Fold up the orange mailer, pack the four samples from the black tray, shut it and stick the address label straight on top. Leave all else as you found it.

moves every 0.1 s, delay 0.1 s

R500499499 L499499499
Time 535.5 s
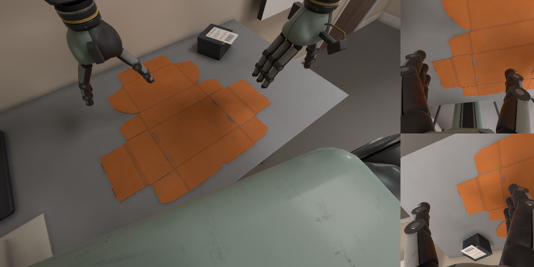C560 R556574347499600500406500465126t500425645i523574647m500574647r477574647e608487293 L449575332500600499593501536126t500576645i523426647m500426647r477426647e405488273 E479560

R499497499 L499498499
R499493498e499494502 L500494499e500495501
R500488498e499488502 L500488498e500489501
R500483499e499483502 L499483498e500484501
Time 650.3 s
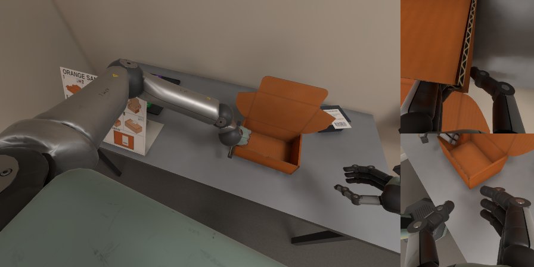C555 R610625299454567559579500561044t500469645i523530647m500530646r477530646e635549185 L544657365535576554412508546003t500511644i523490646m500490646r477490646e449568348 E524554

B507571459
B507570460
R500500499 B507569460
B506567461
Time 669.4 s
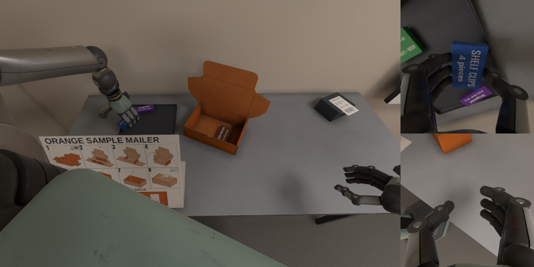C555 R611624299454567559579500561044t500469645i523530647m500530646r477530646e637549184 L415650383501600500417500555045t500532644i523469646m500469646r477469646e385546323 E524554

L545482499499498501500
L551493498499498500500
L553497497500498499500
L553498496500498500500e530495523
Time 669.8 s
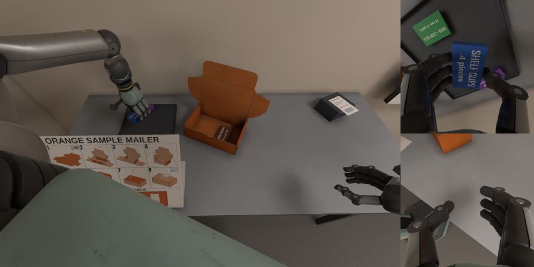C555 R611625299454567559579500561044t500469645i523530647m500530646r477530646e637549184 L435641382500600500415500553045t500532644i523469646m500469646r477469646e393543330 E524554

L553498497500498500500e534494524
L552498498500498499500e535496522
L553499497500497499500
L553499497
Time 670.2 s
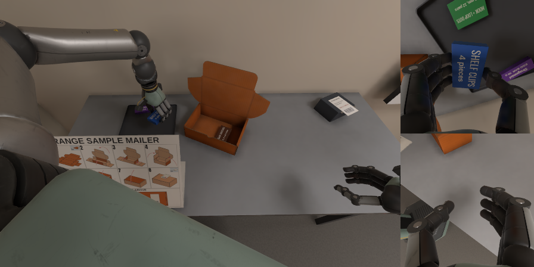C555 R611625299454567559579500561044t500469645i523530647m500530646r477530646e636549184 L458641382500600500413500550045t500532644i523469646m500469646r477469646e407541340 E524554

L552499498500498499500
L552499497499498499500
L551498497500498500500
L552498497500498500500e545498512
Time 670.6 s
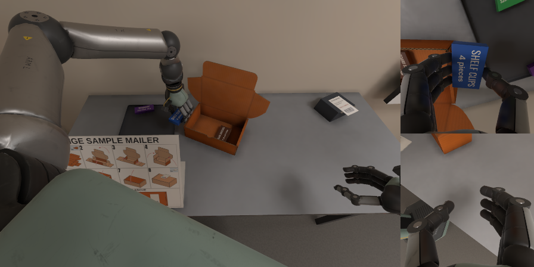C555 R611625299454567559579500561044t500469645i523530647m500530646r477530646e636549184 L478641381500600500412500547045t500532644i523469646m500469646r477469646e420542345 E524554

L551498498500498499500
L549498498500498499500
L543499497500498500500
L528499498
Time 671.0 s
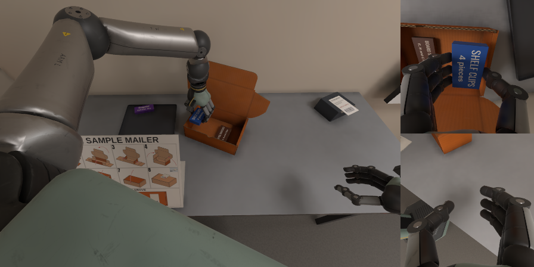C555 R611624299454567559579500561044t500469645i523530647m500530646r477530646e636549184 L503640380500600499410500544045t500532644i523469646m500469646r477469646e443542350 E524554

L514499499
hold
hold
hold
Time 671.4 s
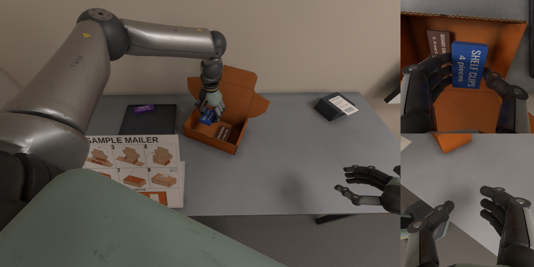C555 R610624299454567559579500561044t500469645i523530647m500530646r477530646e636549184 L509640380500600500410500544045t500532644i523469646m500469646r477469646e446542350 E524554

hold
hold
hold
hold
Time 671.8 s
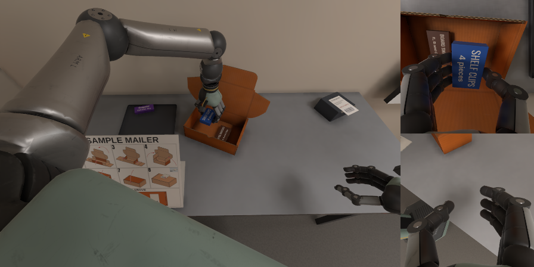C555 R611624299454567559579500561044t500469645i523530647m500530646r477530646e636549184 L509640380500600500410500544045t500532644i523469646m500469646r477469646e446542350 E524554

hold
L498499500
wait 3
L498518499
L498536499
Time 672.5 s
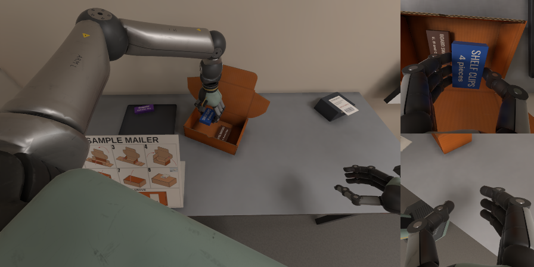C555 R611624299454567559579500561044t500469645i523530647m500530646r477530646e636549184 L509641380500600500410500544045t500532644i523469646m500469646r477469646e446542350 E524554

L499544499
L500540501
L499530499e509516499
L499517499e506509499
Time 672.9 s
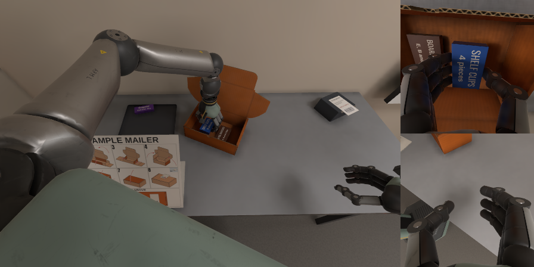C555 R611624299454567559579500561044t500469645i523530647m500530646r477530646e636549184 L508660380500600499410500544045t500532644i523469646m500469646r477469646e450553349 E524554

L499511499501499499500e505505500
L498511499t500493499i500504499m500504499r500505499e504508500
L499507500t500498500i500501500m500501500r500502500
Lt500501500i500499500m500499500r500499500
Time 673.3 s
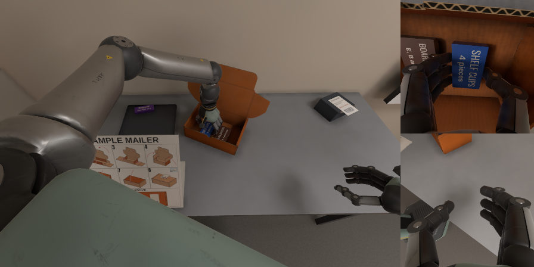C555 R611625299454567559579500561044t500469645i523530647m500530646r477530646e636549184 L508665380500600500410500543046t500533644i523469646m500469646r477469646e451555350 E524554

hold
Li500499500m500499500r500499500
Lt500501500i500499500m500499500r500499500
Lt500503500i500497500m500497500r500497500
L498499499t500504500i500497500m500497500r500497500
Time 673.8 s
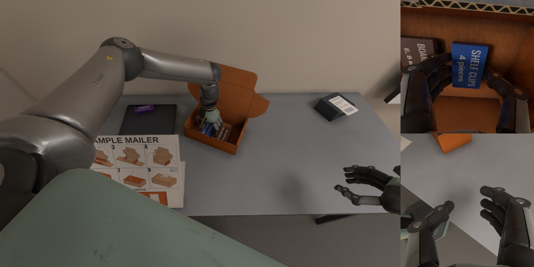C555 R611625299454567559579500561044t500469645i523530647m500530646r477530646e636549184 L508665380500600500410500543049t500535645i523468646m500467646r477467647e451556349 E524554

Lt500502500m500497500r500497500
Lt500502500i500498500
L499495500
L499476500r500499500
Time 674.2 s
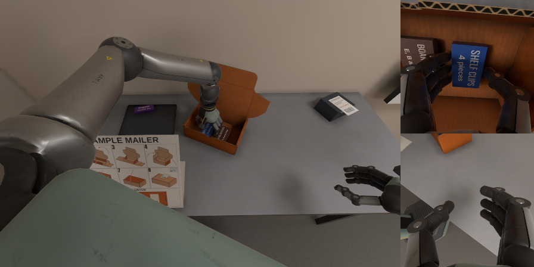C555 R611625299454567559579500561044t500469645i523530647m500530646r477530646e636549184 L508665380500600500410500543054t500537644i523465646m500465646r477465647e451556349 E524554

L499455499
L499446498
L495447498500502500500t500502500i500498500m500498500r500498500e490469500
L477470493500511501500t500505500i500494500m500494500r500495500
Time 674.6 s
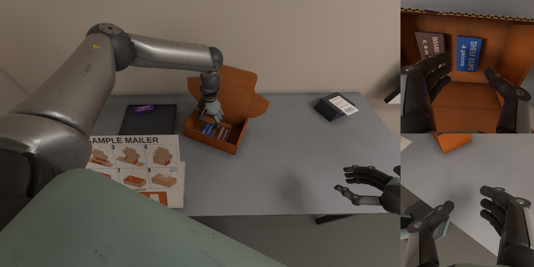C555 R611625299454567559579500561044t500469645i523530647m500530646r477530646e636549184 L508646380501600501410500543056t500538644i523464646m500464646r477464646e445544350 E524554

L458492489500521501500t500507500i500493500m500493500r500493500
L447504486499525500500
L446504486500526500500r500497500
L447504485500526500500
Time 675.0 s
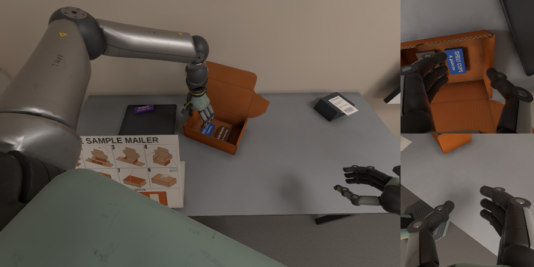C555 R610625299454567559579500561044t500469645i523530647m500530646r477530646e636549184 L493642376500600500424500565067t500543645i523458646m500458646r477458647e431541348 E524554

L448504485500526501500
L449504486500525501500e458496483
L449504486500525500500
L448504485500526500500
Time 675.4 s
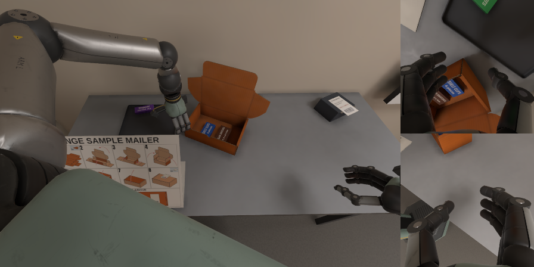C555 R611625299454567559579500561044t500469645i523530647m500530646r477530646e636549184 L472644370500600500454500589069t500545644i523458646m500457646r477457647e411540342 E524554

L449504486500525501500
L451504486500524501500
L457503488500521500500
L471502491500515500500
